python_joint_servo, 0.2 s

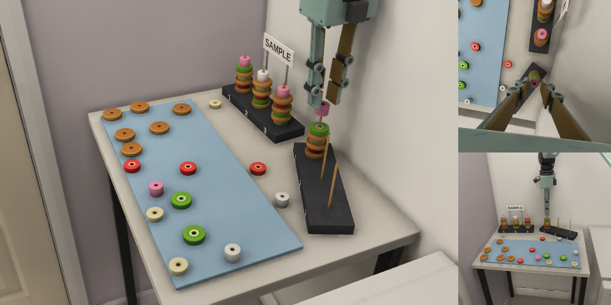R joints 67 56 65 0 58 -70, 413 -915 176, 0 0 -100, 5 -100 0, 35. Torso joints 222. Camera -300 -356 659, 73 -36 -58, -42 -91 2
arm.servo_j([1.175, 0.985, 1.138, 0.001, 1.014, -1.230])
arm.gripper.move(0.035)
torso.move(0.222)

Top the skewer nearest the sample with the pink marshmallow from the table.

arm.servo_j([1.175, 0.976, 1.129, 0.001, 1.035, -1.230])
arm.gripper.move(0.014)
